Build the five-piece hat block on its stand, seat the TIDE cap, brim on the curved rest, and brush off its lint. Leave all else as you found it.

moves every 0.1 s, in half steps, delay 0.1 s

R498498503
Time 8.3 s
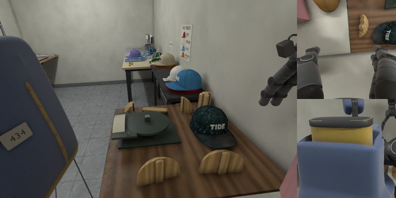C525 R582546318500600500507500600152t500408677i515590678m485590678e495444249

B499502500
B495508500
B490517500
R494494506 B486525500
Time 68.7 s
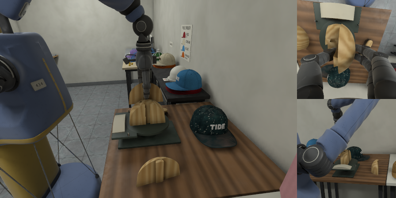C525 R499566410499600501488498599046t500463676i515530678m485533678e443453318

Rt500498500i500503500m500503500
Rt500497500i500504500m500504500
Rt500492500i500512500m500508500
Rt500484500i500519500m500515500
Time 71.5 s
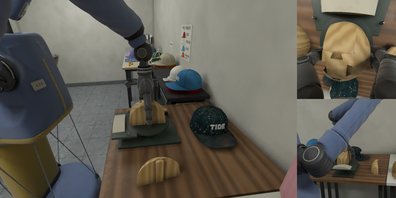C525 R500589402502599489489511599122t500427677i515572678m485571678e452459324

Rm500499500
Ri500501500m500502500
Ri500501500
R498486503
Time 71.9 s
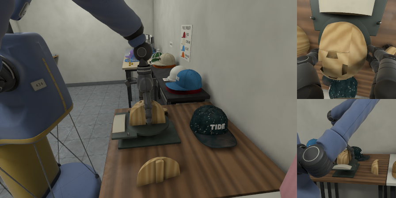C525 R500589403502599488489512599121t500427677i515571678m485570678e452459325

R498466503
R499440502
R498416499e466462498
R500402488t500508500i500493500m500494500e455454493
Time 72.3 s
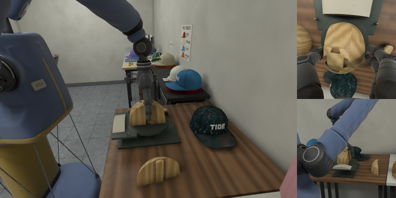C525 R500581403502599489489512599121t500427677i515571678m485571678e447454324

R504398467t500513500i500488500m500489500e447458476
R507418436502498501500i500488500m500489500e445476452
R510454408505494503500i500488500m500489500e447498427
R513488388505490503500t500504500i500488500m500489500e454518415
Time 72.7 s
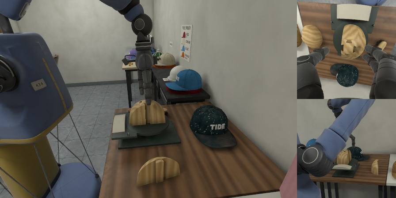C525 R501563396502599489488511599101t500438677i515562678m485562678e438447319

R515506382505490503500t500503500i500488500m500489500e458530412
R514512384506490501500t500506500i500488500m500488500e459534415
R513514385506490501500t500508500i500495500m500495500e458534420
R512518387504492500500t500509500i500495500m500495500e461536426
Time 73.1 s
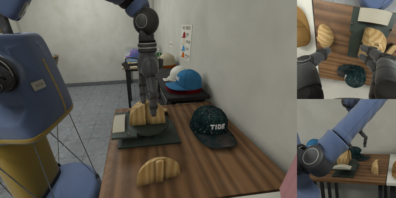C525 R504564369500600496480504598081t500444677i515546678m485547678e425454296

R513526388504492500500t500510500m500496500e465542431
R513540400503492499500t500502499i500495499m500495499e473544441
R508560423503494499500t500502500i500499500m500498500e489548453
R505566451t500503500i500498500m500497500
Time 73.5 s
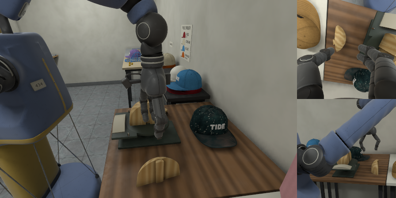C525 R507570348500600500474500597068t500453677i515543678m485543678e420460286

R501560479t500511499i500494499m500494499
R499538497t500501500i500499500m500499500
R498516503t500499500i500502500m500502500
R499500502t500497501
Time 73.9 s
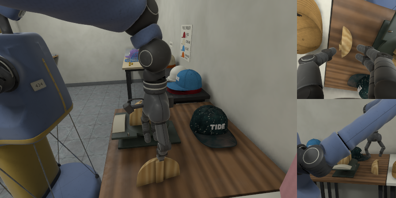C525 R508583341500600501473499596058t500459676i515539677m485539678e421467281

R497496501
hold
R499506502
R501522503
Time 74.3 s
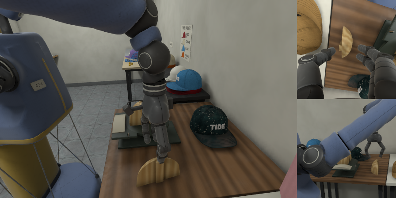C525 R507583341500600500473500596064t500455677i515542678m485542678e421468280

R500540504e517520499
R500558504e524530499
R500562504e527556484
R499556502e524564477
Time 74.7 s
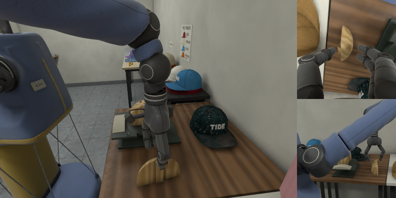C525 R508593341500600500473500596064t500455677i515543678m485542678e425474279

R497546501t500506499i500495500m500495500
R498534503
R498524503m500495500
R499514502t500505500i500495500m500495500
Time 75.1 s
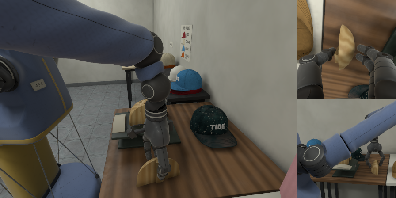C525 R508603342500600500473500596056t500460676i515539678m485539678e428481277

R497506501i500495500m500495500
Rt500500501m500495500
Rt500498500i500496500m500499500
Ri500496500m500501500
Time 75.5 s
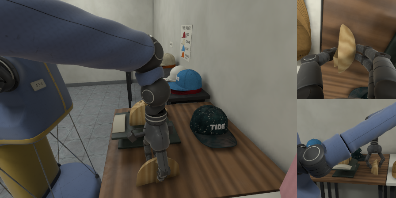C525 R508604341500600500473500596050t500463677i515534678m485535678e428482277

R499498502i500496500m500501500
Ri500496500
Ri500501500m500499500
Rt500507499i500497499m500495499
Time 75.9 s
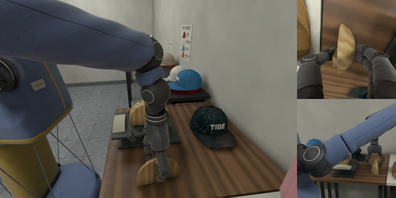C525 R508605341500600500473500596050t500460677i515531678m485536678e428482277

Rt500514497i500492498m500490498
Rt500519495i500487496m500486496
Rm500487497
Rt500517496i500486497m500486497
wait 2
R498472503
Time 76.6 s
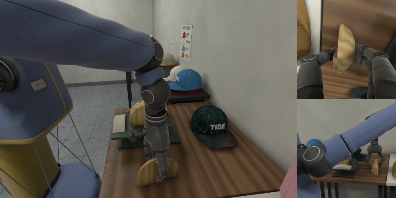C525 R508605341500600500473500596045t500463676i515529678m485533678e428482277

R498444503
R498410503e479462508
R498388503e475450513
R500372504e473444516
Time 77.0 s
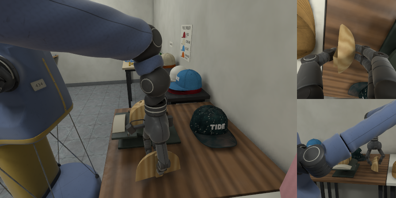C525 R508592342500600500473500596045t500464676i515530678m485533678e423474278

R500370507499498502500e476446520
R496382521499492502500e485448528
R493402538499482502500e494452532
R493434541497460501500e503462530
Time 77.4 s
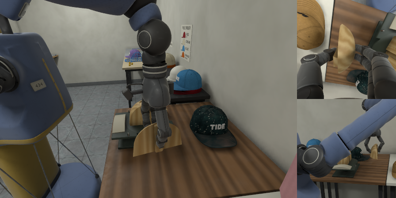C525 R507567344500600501469500595045t500464676i515530678m485533678e419463283

R495464535497442501500e505472526
R495482530499432502500e505480522
R495484530500430500500e503482518
R493484534500430500500e503482518
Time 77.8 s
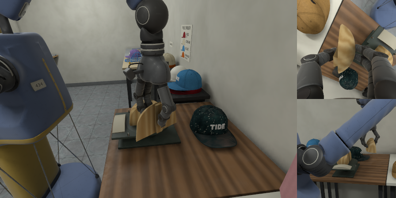C525 R507560351500600500433500574045t500464676i515530678m485533678e419457288

R493488534500432500500e506484518
R493492534500432500500e507486519
R494492536500432500500e509488520
R492492535500432500500e508486521
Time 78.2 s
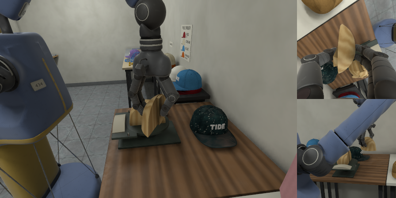C525 R506559358500600499405500532045t500464676i515530678m485533678e420453293

R492492535502430501500e506486520
R492494535500430500500e508486521
R494494536500432500500e508488521
R494494536500432500500e507486523
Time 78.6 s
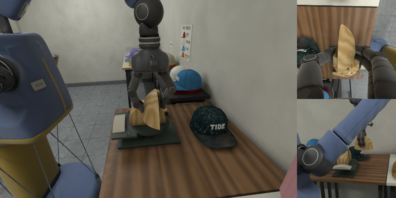C525 R505558364500600499401500489045t500464676i515530678m485533678e421450297

R492494535500430500500e507486523
R492494535500430500500e507486523
R492494535502432501500e507486523
R494494536502432501500
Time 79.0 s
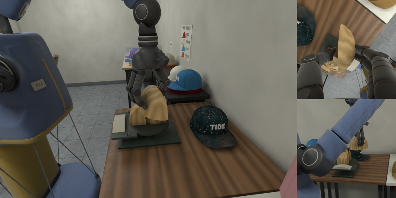C525 R504558371500600499419499441045t500464676i515530678m485533678e422446302

R495492539500430500500
R493492541500430500500e521510511
R492494542500432500500e522514507
R493496538500434500500e517502515
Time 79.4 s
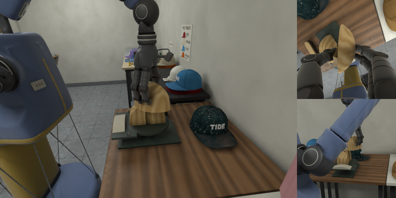C525 R503557380499600499464499407045t500464676i515530678m485533678e425444307

R492494540500436500500e509488527
R492492540502446501500e509488524
R493494531502460501500
R497496517500478500500
